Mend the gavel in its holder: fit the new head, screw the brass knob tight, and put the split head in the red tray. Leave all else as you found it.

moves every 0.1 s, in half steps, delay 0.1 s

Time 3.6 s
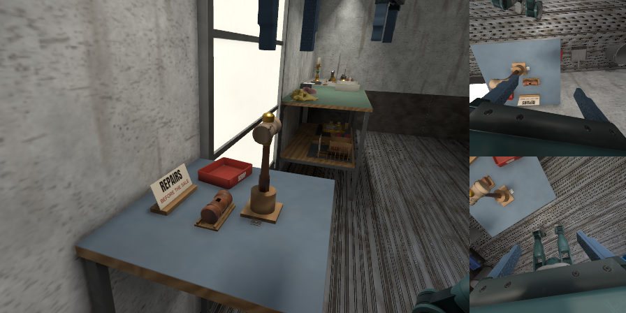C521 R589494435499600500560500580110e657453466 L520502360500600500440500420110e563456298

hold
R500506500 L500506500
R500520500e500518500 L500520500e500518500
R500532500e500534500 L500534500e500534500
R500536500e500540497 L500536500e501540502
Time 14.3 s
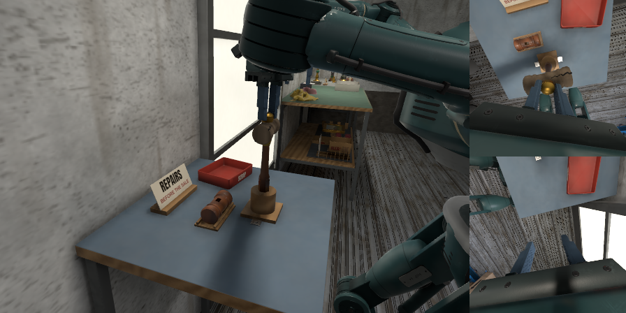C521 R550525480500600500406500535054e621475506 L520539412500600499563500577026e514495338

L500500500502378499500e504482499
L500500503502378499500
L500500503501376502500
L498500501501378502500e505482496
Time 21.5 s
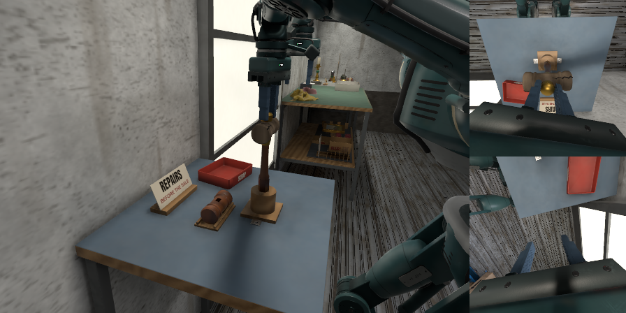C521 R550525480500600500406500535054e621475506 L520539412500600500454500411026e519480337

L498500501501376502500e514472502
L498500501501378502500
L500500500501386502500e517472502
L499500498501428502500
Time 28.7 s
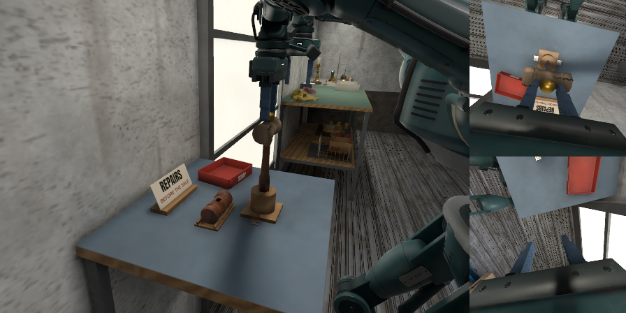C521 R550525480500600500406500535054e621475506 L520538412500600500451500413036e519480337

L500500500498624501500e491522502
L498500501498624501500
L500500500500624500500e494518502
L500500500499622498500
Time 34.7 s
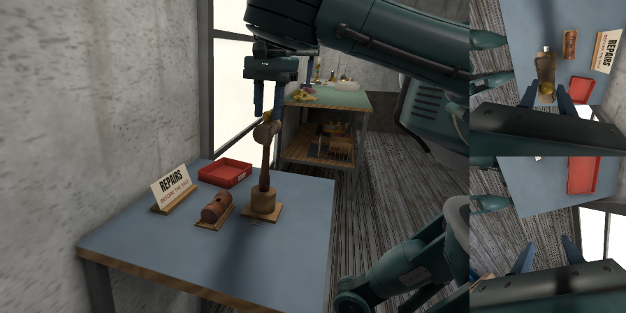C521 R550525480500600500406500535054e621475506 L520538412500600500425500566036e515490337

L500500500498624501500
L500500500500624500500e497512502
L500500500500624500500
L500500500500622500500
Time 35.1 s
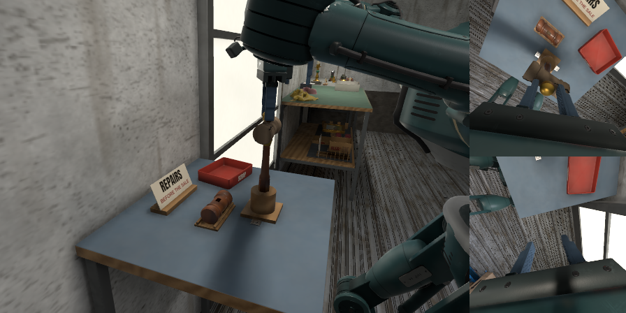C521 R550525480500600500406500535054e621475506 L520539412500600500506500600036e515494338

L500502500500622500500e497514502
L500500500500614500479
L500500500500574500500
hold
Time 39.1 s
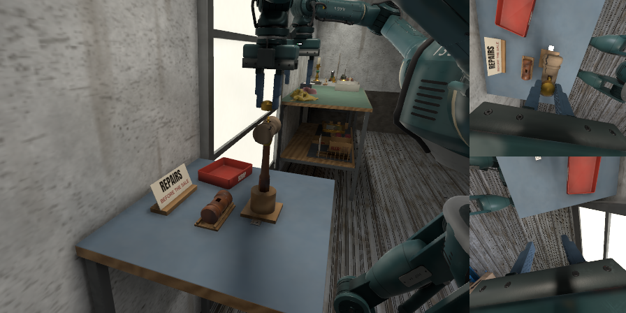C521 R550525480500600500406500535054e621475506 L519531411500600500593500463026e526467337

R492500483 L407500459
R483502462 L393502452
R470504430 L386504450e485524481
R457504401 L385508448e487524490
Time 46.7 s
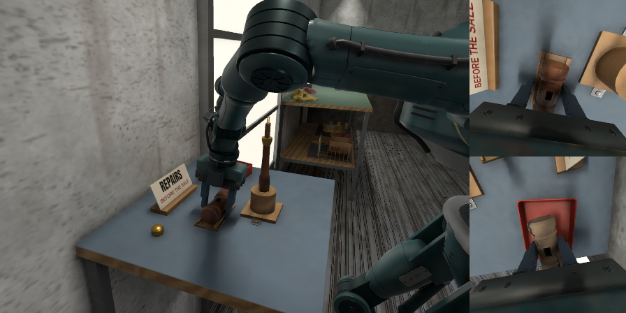C521 R496581464500600500406500535037e565501478 L491596405489599504593512466055e513501341

L500500500500500500460
L500500500500500500460
L500500500500500500490
L500500500500500500490
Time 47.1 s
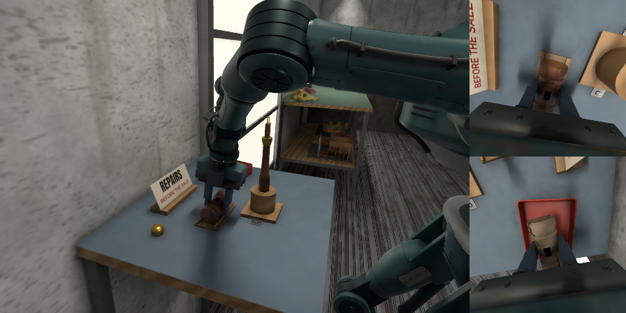C521 R496581464500600500406500535037e565501478 L491596405489599504593512466038e513501341

L500500500500500500490
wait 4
L500484500
L500464500
L500432500499500498500
L502406499499500496500
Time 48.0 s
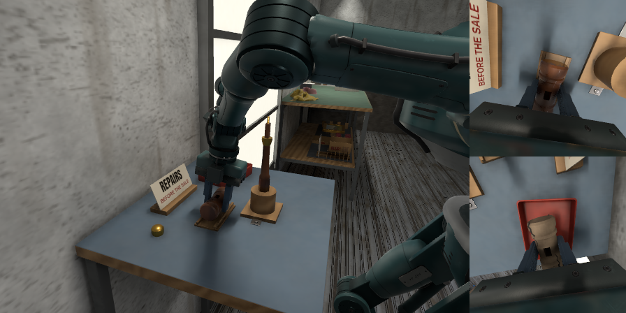C521 R496581464500600500406500535037e565501478 L491592405488599504593512466037e514499340

L502386499498498494500e512444480
L502380499498498494500e516440485
L503378500497500492500
L504378499497500492500
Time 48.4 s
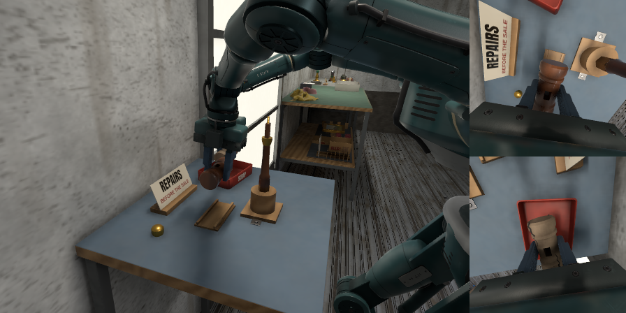C521 R496581464500600500406500535037e565501478 L491570405492600503594509467037e516488336

L510380503497500492500
L516380508495498491500e521454507
L530400515495500491500e521458517
L540422522497500492500e521464519
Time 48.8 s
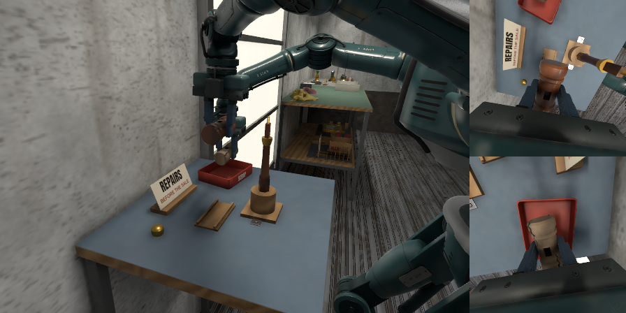C521 R496580464500600500406500535037e565501478 L493544406498600501594502467037e520479335

L540456522
L532482518500498497500
L519500511500500497500
hold
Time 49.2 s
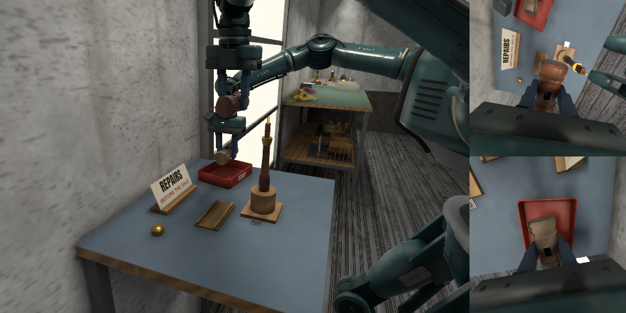C521 R496581464500600500406500535037e565501478 L501533410502600499594498467037e523473338

L500500500
hold
L506500501
L530500502500498503500
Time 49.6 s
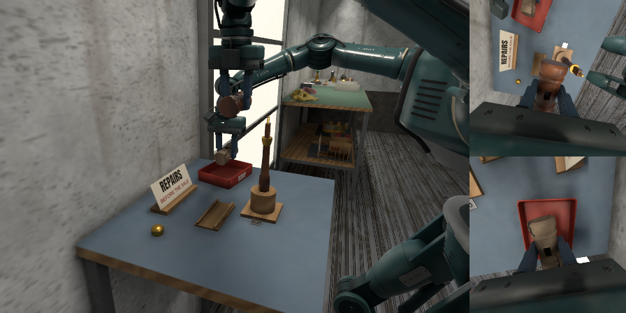C521 R496581464500600500406500535037e565501478 L502533410502600500594498467037e523473339

L557500504501496504500
L572500507501498504500
L572502507501498504500
L556502507501498504500e516478500
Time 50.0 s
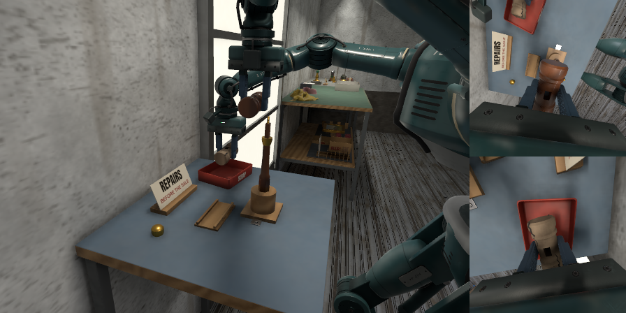C521 R496580464500600500406500535037e565501478 L514533412499600500595501468037e524471337

L535502503501496504500
L516508500
L503516500
L498522501
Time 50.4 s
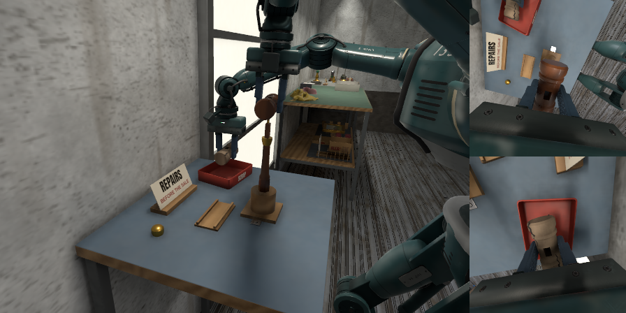C521 R496581464500600500406500535037e565501478 L520535412497600501595503470037e527467338

L500524500
L502520499
L500514500
L499510498
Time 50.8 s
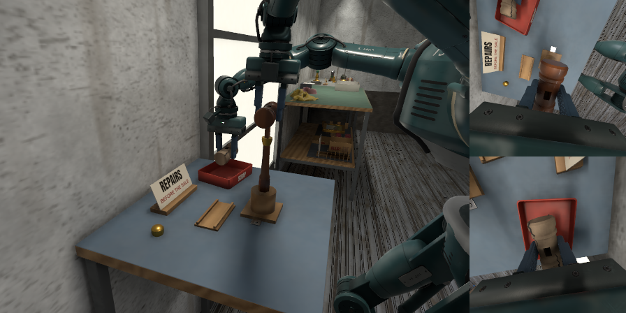C521 R496581464500600500406500535037e565501478 L520539412497600501595503470037e525469338

L500510500
hold
hold
hold
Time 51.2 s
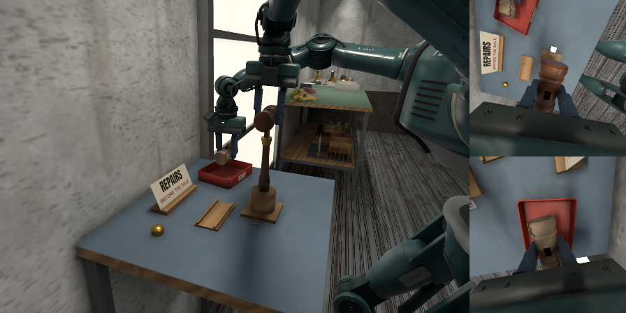C521 R496581464500600500406500535037e565501478 L520541412497600500595503470037e525470338

L500512500
L500526500
L500530500
L500526500
L500520500
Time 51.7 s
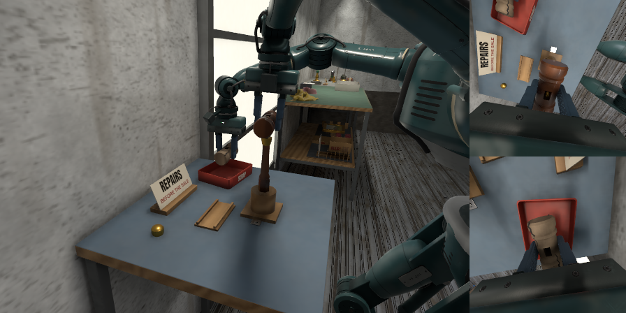C521 R496581464500600500406500535037e565501478 L520545412497600501595503470037e524472339

L500514500
hold
hold
L500500500
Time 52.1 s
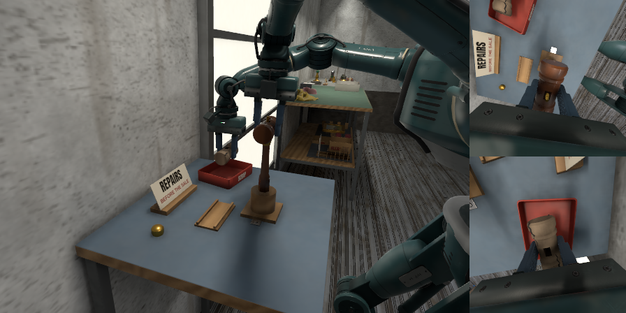C521 R496581464500600500406500535037e565501478 L520548412497600501595503470037e523473339

hold
hold
hold
L500500500500500500517
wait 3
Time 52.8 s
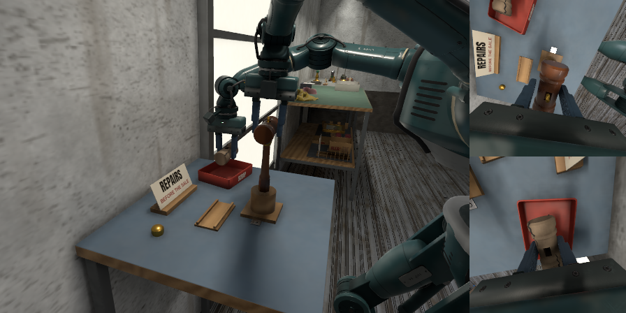C521 R496581464500600500406500535037e565501478 L520548412497600501595503470051e523473339

hold
hold
L500494500
L499482498
L499462498
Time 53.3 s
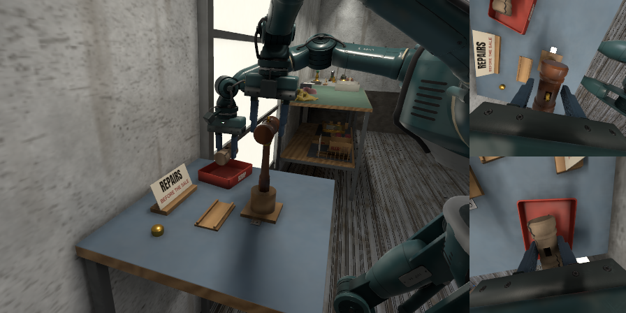C521 R496581464500600500406500535037e565501478 L520547412497600501595503470054e523473339

L502436499500502500500
L499422498
L488432494499502498500
L468456485499504498500
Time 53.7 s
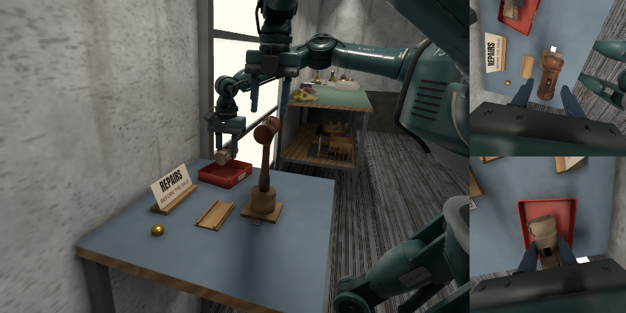C521 R496580464500600500406500535037e565501478 L520534412497600501595503469054e525469337

L435480470500506500500e494506477
L409496459502506499500e486518470
L393506452500506497500e483526472
L388510451499508498500
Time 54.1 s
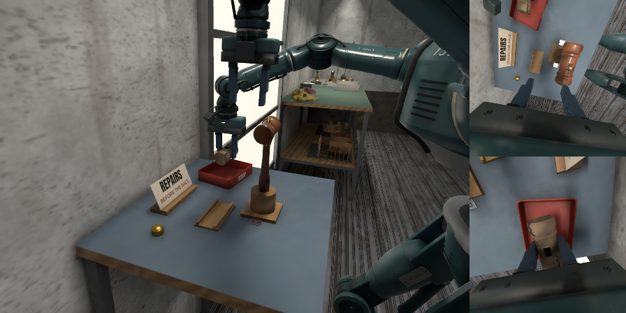C521 R496580464500600500406500535037e565501478 L505530405498600501594502466054e524470333

L386510450498508501500
L390516452500508500500
L392528453500508500500
L398546455500508500490
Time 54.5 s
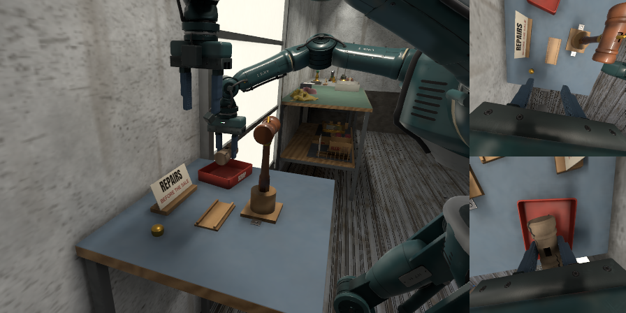C521 R496580464500600500406500535037e565501478 L481533395499600501592501460054e520477330

L411568461500510500500e482546512
L427588469500510500500
L447604478498510501500
L467616488498508501500
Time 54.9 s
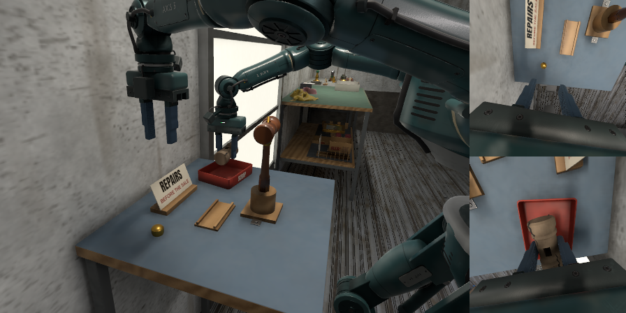C521 R496580464500600500406500535037e565501478 L463549387500600500589500454044e516488332

L483620495501508502500e487556506
L493618501501508502500e491554507
L498614501500506500500e493554513
L500600500500506500500
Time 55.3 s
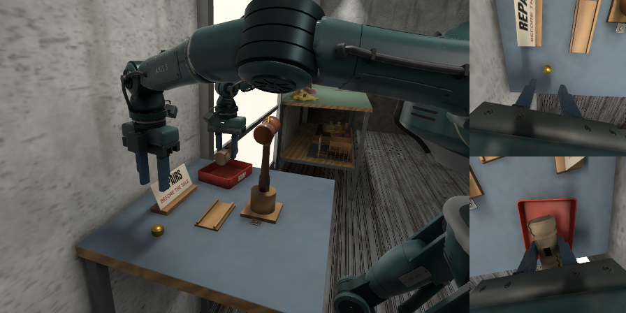C521 R496581464500600500406500535037e565501478 L460574386500600500586500449044e513500334

L500570500
L500540500
L498514501
hold
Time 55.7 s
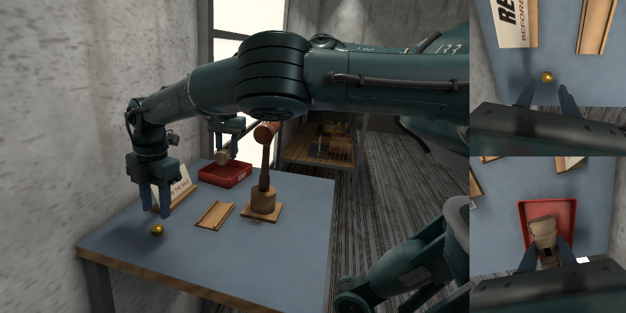C521 R496581464500600500406500535037e565501478 L460587385500600500585500447044e512509336

L501500502
hold
L500504500
L497516500
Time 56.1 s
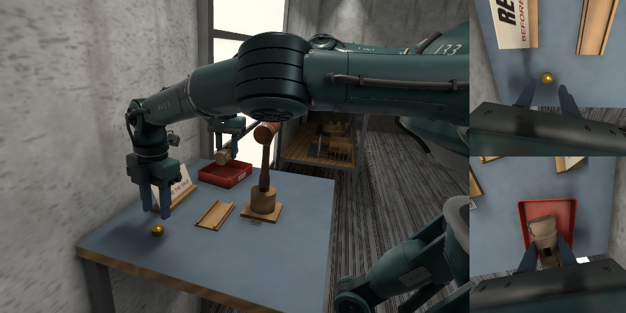C521 R496581464500600500406500535037e565501478 L460587386500600500585500447044e512509336

L498530501
L498540501
L498542501
L498538501
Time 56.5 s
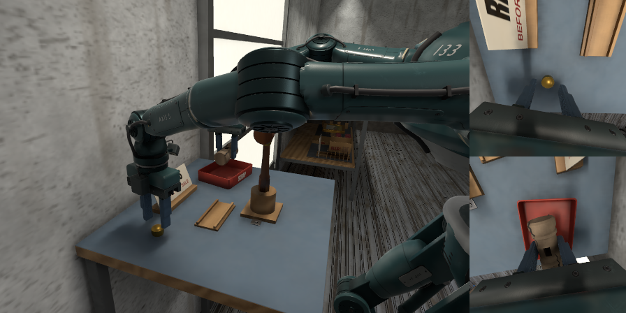C521 R496581464500600500406500535037e565501478 L460594386500600500585500447044e512513338

L500526500
L500512500
hold
L500500500
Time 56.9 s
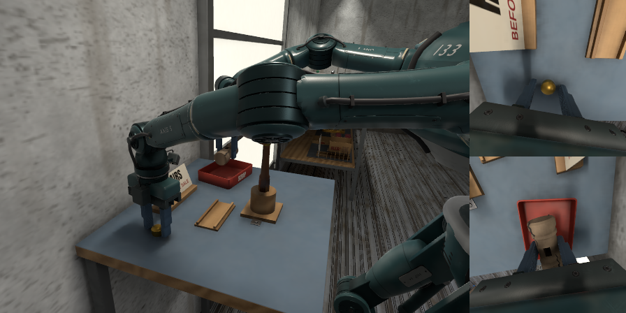C521 R496581464500600500406500535037e565501478 L460599386500600500585500447044e513517339

L500500500500500500471
hold
hold
hold
hold
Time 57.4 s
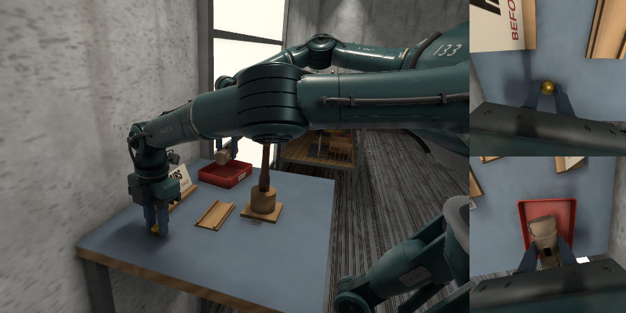C521 R496581464500600500406500535037e565501478 L460599386500600500585500447027e513517339

hold
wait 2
L500484500
L500464500
Re500500500 L503432500500498500500e499454486
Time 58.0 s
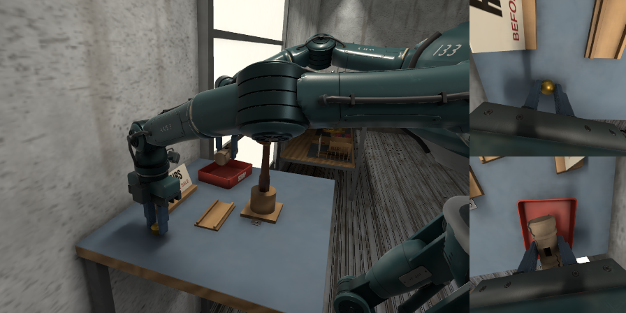C521 R496581464500600500406500535037e565501478 L460597386500600500585500447026e513516339

L506406501499496498500e500438484
L508384501500494500500e501430479
L510376503500492500500e505432481
L511376504500492500500e507436489
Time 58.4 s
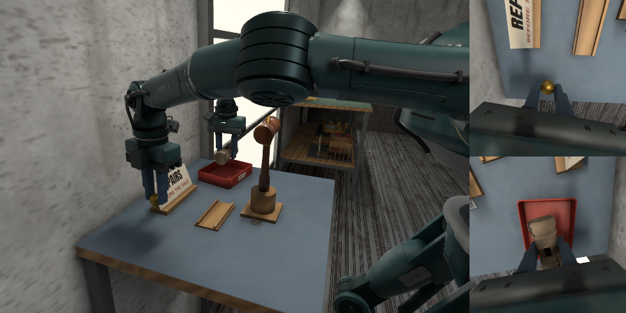C521 R496580464500600500406500535037e565501478 L461576386499600500587501450026e513505335

L512376506499492498500e513438494
L518378506499492498500e515442496
L529382510500492500500e515442496
L545388518500490500500e521438494
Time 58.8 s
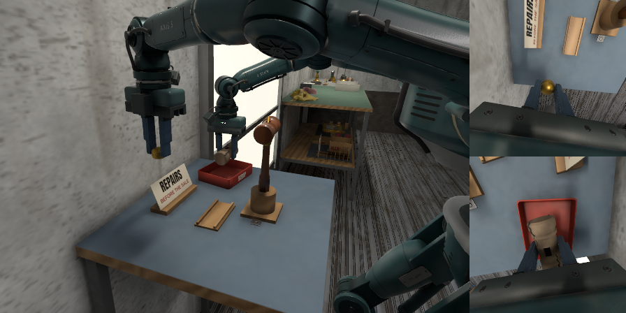C521 R496581464500600500406500535037e565501478 L464550388500600500589500455026e515491333

L562400527500490500500
L583426537499490498500
L599448541499490498500
L607474545500490500500
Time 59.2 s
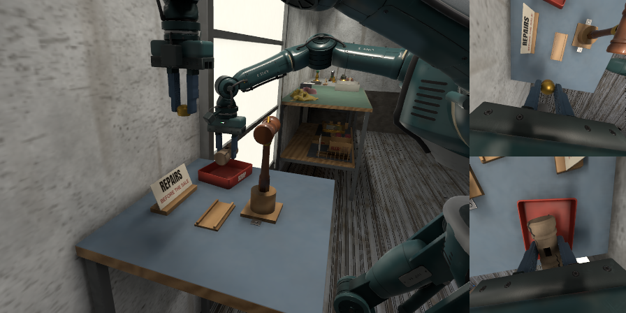C521 R496581464500600500406500535037e565501478 L478531394500600500593500462026e519479331

L611490547502492499500e518466501
L614502550500492497500
L612506549499492498500
L604516545500492500500
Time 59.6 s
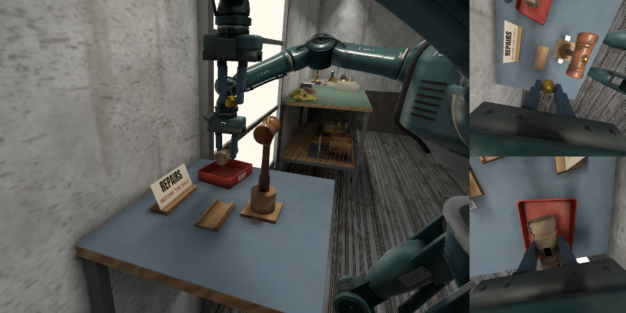C521 R496581464500600500406500535037e565501478 L502529404500600500595500468026e523472331

L589526539502494499500
L562526527502496499500
L539522517500496500500
L519512508500498500500e505494509
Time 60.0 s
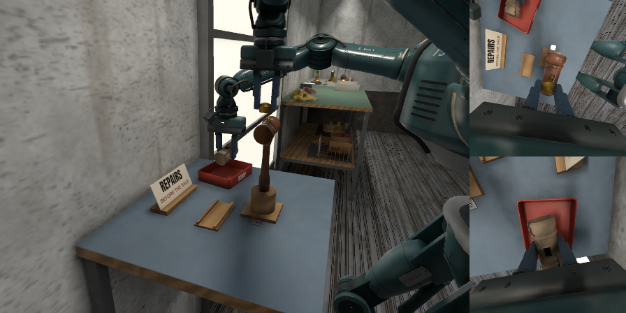C521 R496581464500600500406500535037e565501478 L519533411500600500596500472026e525469336

hold
hold
hold
hold
L498502501
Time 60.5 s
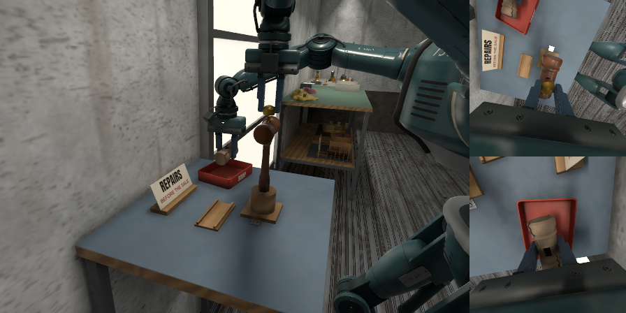C521 R496581464500600500406500535037e565501478 L521535412500600500596500472026e526469337

L498504501
L498508501
L500508500
L500510500
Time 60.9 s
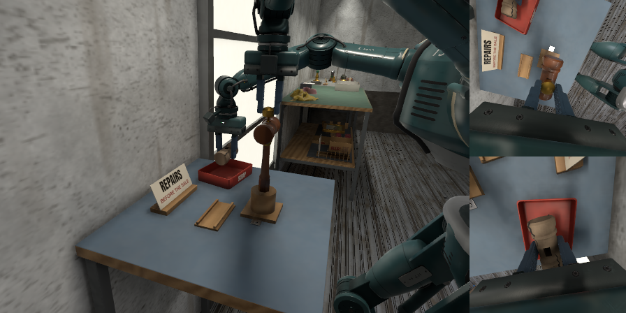C521 R496581464500600500406500535037e565501478 L520536412500600500596500472026e525469338

L500512500
L500512500
L500508500
L500506500
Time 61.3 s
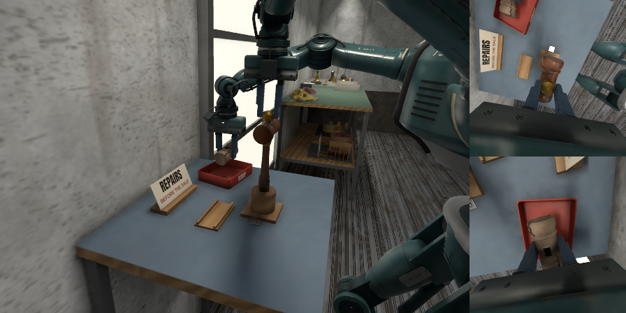C521 R496581464500600500406500535037e565501478 L520538412500600500596500472026e525470338

hold
hold
L499506498500550500500
L500506500500598500500e483524495
L499506498499620498500
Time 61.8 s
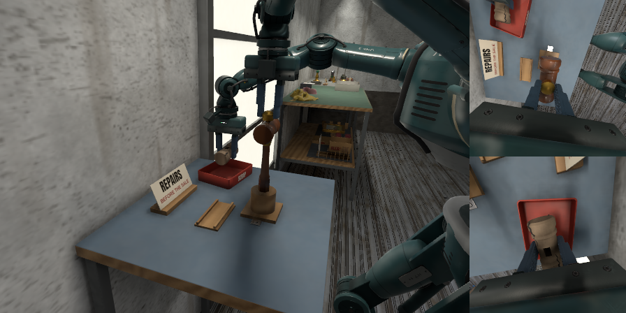C521 R496581464500600500406500535037e565501478 L520538412500600500587500451026e524471338

L500506500499622498500e485528497
L500506500499624498500
L500506500499624498500
L499506498499624498500e486528498
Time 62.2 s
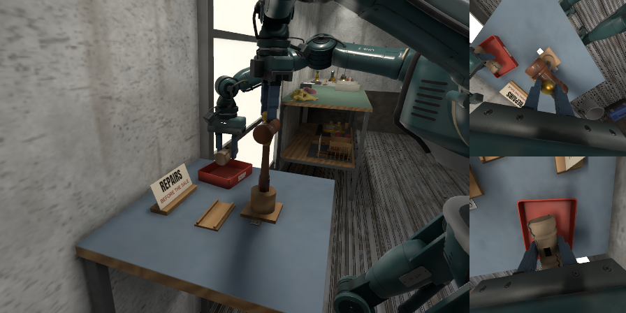C521 R496581464500600500406500535037e565501478 L520538412500600500517500401026e521477337

L499506498499622498500
L499506498498624501500
L499506498498624501500e491524502
L499506498497624500500
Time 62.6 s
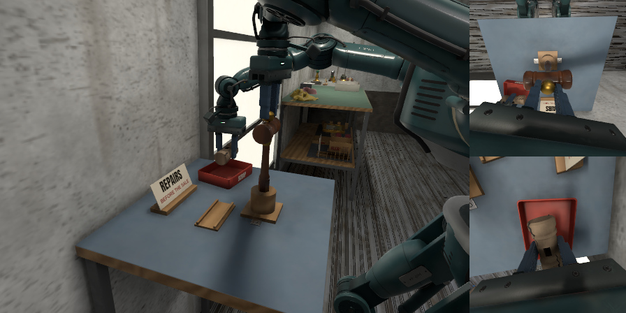C521 R496581464500600500406500535037e565501478 L520538412500600501435501424026e518483337

L499506498497624500500e492520503
L498506501498624501500
L500506500500624500500
L500506500500624500500e494520502
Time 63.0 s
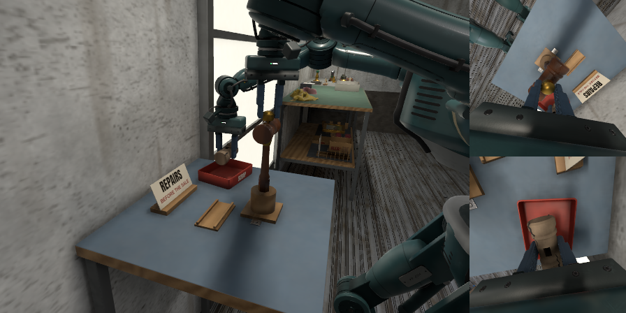C521 R496580464500600500406500535037e565501478 L520538412500600500400500503026e516487337

L499506498498622501500
L500506500498622501500
L498506501499624498500e495520504
L498504501499626498500
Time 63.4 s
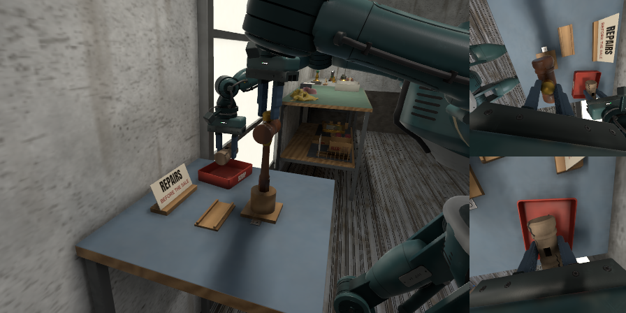C521 R496581464500600500406500535037e565501478 L520538412500600500439500579026e515491337

L500504500500624500500
L500506500498622501500e496518501
L499506498498622501500
L500504500497622500500e497512500
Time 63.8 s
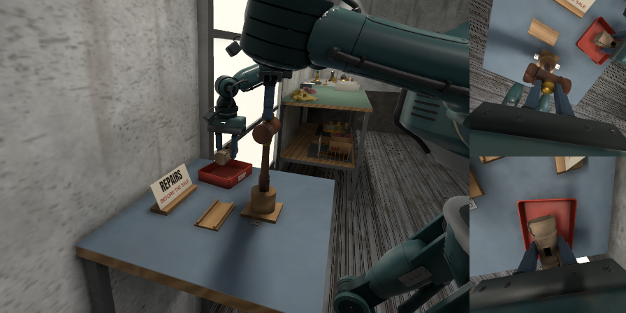C521 R496580464500600500406500535037e565501478 L520538412500600501523499597026e514495338

L499504498497624500500
L499504498497624500500
L499504498498616501500e498512504
L500504500500574500500
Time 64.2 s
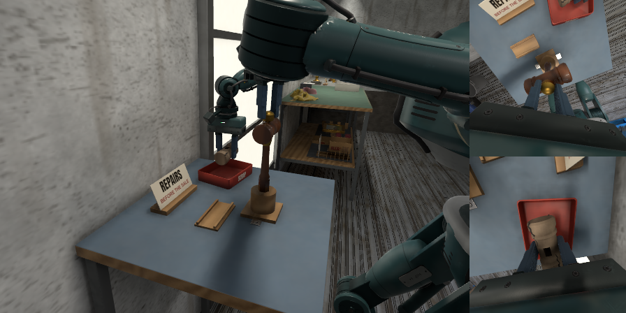C521 R496581464500600500406500535037e565501478 L520538412501600500590499544026e514498339

L500504500500530500500
hold
hold
L500500500
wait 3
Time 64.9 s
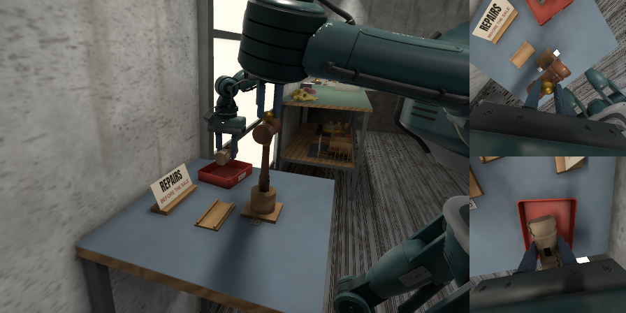C521 R496581464500600500406500535037e565501478 L520538412501600500597499523026e514498339

L500502500500450500510
L500504500500400500500
L499504498500378500500e502488496
L500502500500378500500
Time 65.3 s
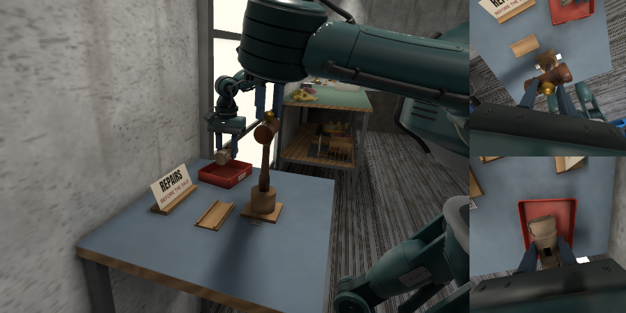C521 R496581464500600500406500535037e565501478 L520539412501600500577499563036e514498339

L500500500500378500500
L500500500500378500500e503484498
L500500500501376502500
L500500500501376502500
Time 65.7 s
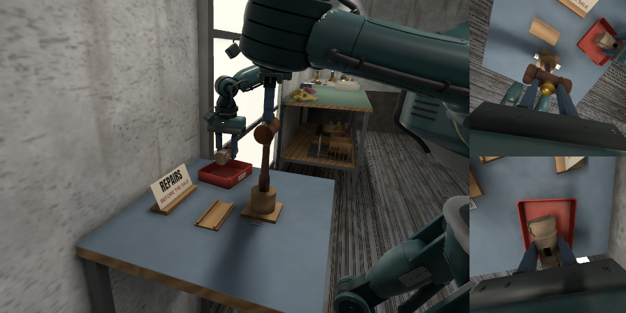C521 R496581464500600500406500535037e565501478 L520539412500600500499500600036e514495338

L500500500500376500500e504482499
L500500500500376500500
L500500500500378500500e506478498
L500500500500378500500
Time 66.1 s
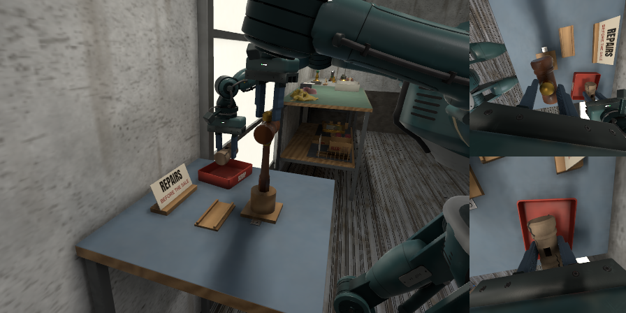C521 R496581464500600500406500535037e565501478 L520539412500600500421500561036e515492338

L500498500500376500500
L500500500500376500500e506480498
L500500500501378502500
L500500500501378502500
